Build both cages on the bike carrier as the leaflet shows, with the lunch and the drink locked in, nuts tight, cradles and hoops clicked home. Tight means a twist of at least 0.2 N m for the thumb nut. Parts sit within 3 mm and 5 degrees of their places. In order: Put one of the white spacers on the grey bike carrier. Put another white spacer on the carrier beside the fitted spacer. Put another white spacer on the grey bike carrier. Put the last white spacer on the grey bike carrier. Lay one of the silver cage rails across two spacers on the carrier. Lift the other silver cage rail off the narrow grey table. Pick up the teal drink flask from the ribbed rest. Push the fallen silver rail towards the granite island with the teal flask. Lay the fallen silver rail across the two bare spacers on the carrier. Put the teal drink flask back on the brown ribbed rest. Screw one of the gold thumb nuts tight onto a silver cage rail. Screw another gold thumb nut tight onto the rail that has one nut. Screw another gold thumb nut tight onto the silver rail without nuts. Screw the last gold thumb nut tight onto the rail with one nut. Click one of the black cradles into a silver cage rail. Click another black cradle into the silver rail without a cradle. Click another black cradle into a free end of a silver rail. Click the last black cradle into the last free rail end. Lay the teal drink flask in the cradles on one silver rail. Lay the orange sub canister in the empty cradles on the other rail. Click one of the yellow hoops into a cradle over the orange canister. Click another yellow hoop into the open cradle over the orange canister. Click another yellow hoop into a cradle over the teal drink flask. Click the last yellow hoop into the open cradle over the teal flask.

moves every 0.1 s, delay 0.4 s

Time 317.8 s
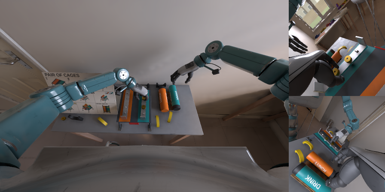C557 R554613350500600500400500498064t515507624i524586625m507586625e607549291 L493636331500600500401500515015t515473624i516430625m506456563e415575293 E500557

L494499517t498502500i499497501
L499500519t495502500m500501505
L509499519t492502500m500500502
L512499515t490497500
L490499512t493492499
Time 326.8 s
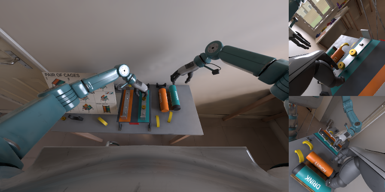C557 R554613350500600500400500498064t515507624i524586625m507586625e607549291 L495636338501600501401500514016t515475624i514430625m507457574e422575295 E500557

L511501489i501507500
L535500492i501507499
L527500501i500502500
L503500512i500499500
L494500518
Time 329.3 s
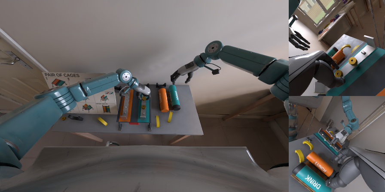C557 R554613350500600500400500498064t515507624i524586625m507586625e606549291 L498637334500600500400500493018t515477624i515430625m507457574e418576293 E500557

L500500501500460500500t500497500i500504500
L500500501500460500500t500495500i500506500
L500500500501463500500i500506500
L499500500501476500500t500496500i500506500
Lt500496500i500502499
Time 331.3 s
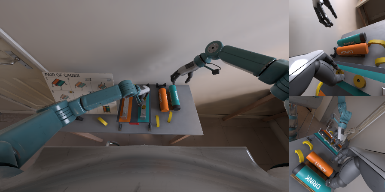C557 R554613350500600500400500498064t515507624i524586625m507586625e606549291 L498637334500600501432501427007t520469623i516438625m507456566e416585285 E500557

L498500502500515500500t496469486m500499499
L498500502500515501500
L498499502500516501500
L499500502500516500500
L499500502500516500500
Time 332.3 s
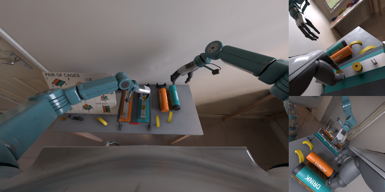C557 R554613350500600500400500498064t515507624i524586625m507586625e606549291 L498637334500600500403500474006t521468623i516438625m507455563e415576292 E500557

L499500503501506500500
L499499503501506500500
L499499503500506500500
L499500503500506500500
L499499503501505500500
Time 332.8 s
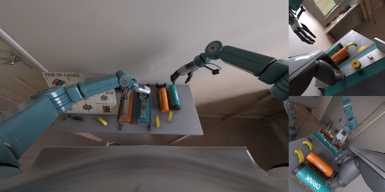C557 R554613350500600500400500498064t515507624i524586625m507586625e606549291 L498637334500600500401500485006t522468623i516439625m507455563e416575293 E500557

L499499503501505501500t490470486i506534482
L499500503500506501500
L499499503500506500500
L499499503501506500500
L499500504501506500500
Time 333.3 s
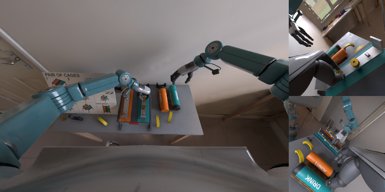C557 R554613350500600500400500498064t515507624i524586625m507586625e606549291 L498637334500600500400500494006t521468623i516438625m507455563e417575294 E500557

L498498510501505500500t501473487i504525486
L499498511501505500500
L499497512502505500500
L498497512502505500500t498479490i504524487
L497498511502508500500
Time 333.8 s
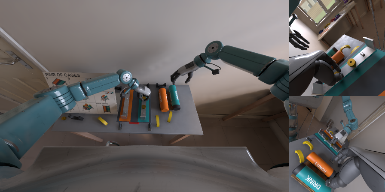C557 R554613350500600500400500498064t515507624i524586625m507586625e606549292 L498637332500600498400500505000t518462622i518447622m507455563e419575295 E500557

L497498511502512500500t493509505i498490503m499501512
L497498511502514500500t493506505
L497499511502515500500
L498499509501515500500t490506504
L499500507501515500500t489506504
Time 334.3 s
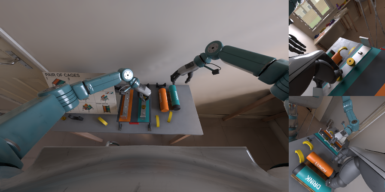C557 R554613350500600500400500498064t515507624i524586625m507586625e606549292 L499637332500600499402500521000t523454620i517447623m507456564e423575296 E500557

L499500507501515500500t489506504
L499500507501512500500t490500500i502512497m500500499
L500500506501506500500t491487493i504525490m500500497
Lt493479486i506534483
Lm500500497
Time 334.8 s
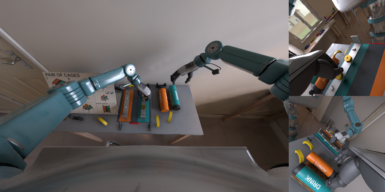C557 R554613350501600500400501498064t515507624i524586625m507586625e607549292 L498637333500600499412500547000t527449621i516438625m506456574e431573298 E500557

L500500501500500500500m500500497
Lt494482489m500500497
L498500503m500500497
Lm500500497
Lm500500497
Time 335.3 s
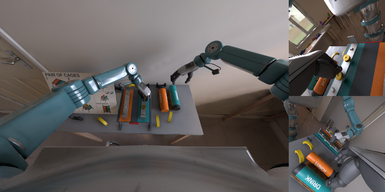C557 R554613350500600500400500498064t515507624i524586625m507586625e606549292 L498637332499600499415500552000t525445619i517444624m506456570e433573299 E500557

L500500501500500500500m500500497
Lt495482488i505527485m500500497
L499500501t496483488m500500497
Lm500499498
L500500500500500500500t496484488i504525486m500499498
Lt496484488
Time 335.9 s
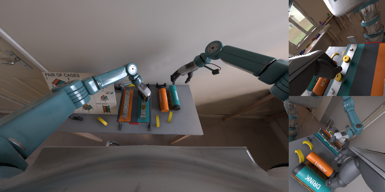C557 R554613350500600500400500498064t515507624i524586625m507586625e606549291 L498637331499600499415500552000t525445619i517446624m506456565e433573298 E500557

Lt496484488i503524487
Lt496484488
Lt497484488i502522488
L499499503t498493493i500516492m500500502
L498499505501499500500t495513501i497498501m500501507
L498499504t493530504i493481505m500500508
Lt491531504i488475506m500499507
Lt493524504i493479503m500500506
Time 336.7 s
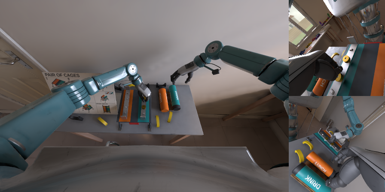C557 R554613350500600500400500498064t515507624i524586625m507586625e606549291 L498637332499600498415500552000t529448617i521448623m506455563e433573298 E500557

Lt492512502i495487500m500500502
L501500500t494502501i498497499m500500501
Lt496498501i499501500m500501501
Lm500501501
hold
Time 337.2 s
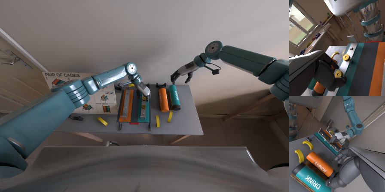C557 R554613350500600500400500498064t515507624i524586625m507586625e606549291 L498637333499600499414500552026t520481622i513424628m506456573e433572298 E500557

Lt499498501m500500501
hold
hold
hold
hold
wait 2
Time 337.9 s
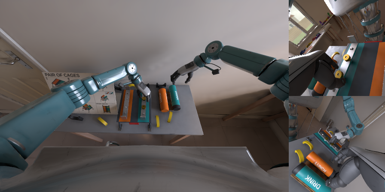C557 R554613350500600500400500498064t515507624i524586625m507586625e606549291 L498637333499600499414500552023t516478624i513425629m506456574e433572298 E500557

hold
Lt499499501
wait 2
L500500503500493500500
L500500505500485499500
L499500504501476499500
L499500501501470500500
L500500500500467500500
L500500500500465500500t500497500i500510499
L500500500500465500500t500494500i501520498
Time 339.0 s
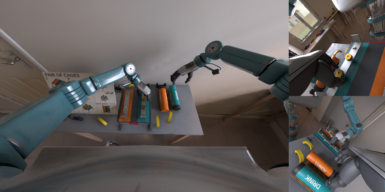C557 R554613350500600500400500498064t515507624i524586625m507586625e606549291 L498637334500600500406500533022t515477625i513425629m506456574e427574297 E500557

L500500499500468499500e483502492
L500500499500480499500t500495499
L499500500499492500500t500499499
Lt501495499i501513497m500500499
Lt502491498i502517496m500500497
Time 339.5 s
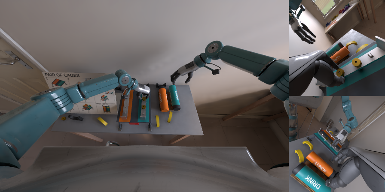C557 R554613350500600500400500498064t515507624i524586625m507586625e606549291 L498637334500600500404500473012t515473625i515436628m506456574e415576291 E500557

L498501500500501500500t503485496i503523493
L498501500500506500500t504474491i506534486m500500497
L497500500500512501500t506464485i509543478m500500497
L497500500500515501500m500500497
L498500500499515501500t505465485i509543477m500500497
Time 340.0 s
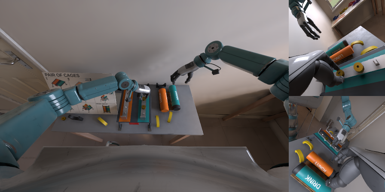C557 R554613350500600500400500498064t515507624i524586625m507586625e606549291 L498637334501600500406501467011t514473624i515439628m506456572e414577291 E500557

L498500500499515501500m500500497
L498500499499515501500t502465485i509544477m500500497
L498500499500516501500
L497500499500516500500m500500497
L497500498499516500500
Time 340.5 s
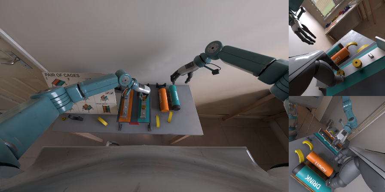C557 R554613350500600500400500498064t515507624i524586625m507586625e606549291 L498637334501600500400501490009t518472624i515440628m506456568e417575293 E500557

L498500498499516501500t496467485i509545476m500499497
L498500498499516501500
L498500498499516501500
L498500498499513501500
L498500497499509501500t491468486
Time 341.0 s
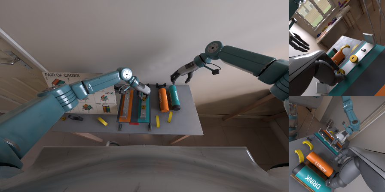C557 R554613350500600500400500498064t515507624i524586625m507586625e606549291 L498637335501600501401501517007t523470624i515439628m506456564e422574295 E500557

L499500499500498500500
hold
hold
Lt489468486i509546475
hold
